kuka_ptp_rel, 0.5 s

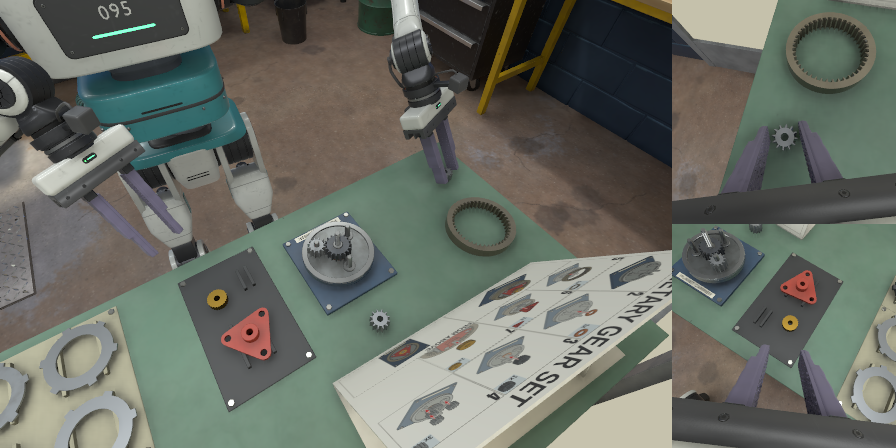R joints 61 30 -54 126 -124 100 44, 448 -56 119, 43 27 -86, 54 -84 0, 40. L joints 84 91 -98 115 -122 61 62, 448 510 20, 43 23 -87, 47 -88 0, 40. Torso joints 356. Camera 863 72 591, -55 23 -81, 41 91 -2

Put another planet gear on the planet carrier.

R: PTP_REL {A1 -0.06, A2 0.09, A3 0.06, A4 0.00, A5 0.02, A6 -0.07, A7 -0.08}
L: PTP_REL {A1 0.74, A2 -2.19, A3 1.50, A4 1.24, A5 0.39, A6 3.08, A7 1.38}
L: GRIP(0.0)
